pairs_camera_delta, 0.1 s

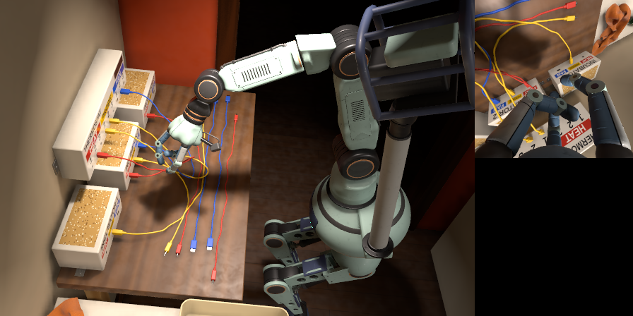R -186 17 1237, -47 79 39, -62 2 -78, 31, tips 0 28 102, 18 10 146, -18 10 146. Base. Camera 1129, 7 -66 -74

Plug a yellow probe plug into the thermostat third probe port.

position x=+2 y=+40 z=-35 rotation rx=+0.6 ry=-5.0 rz=-5.6 grip=+1 thumb thumb_x=+0 thumb_y=+0 thumb_z=-1 index index_x=+0 index_y=+1 index_z=+0 middle middle_x=+0 middle_y=+0 middle_z=+0 | base forward=+0 left=+0 turn_left=+0.0
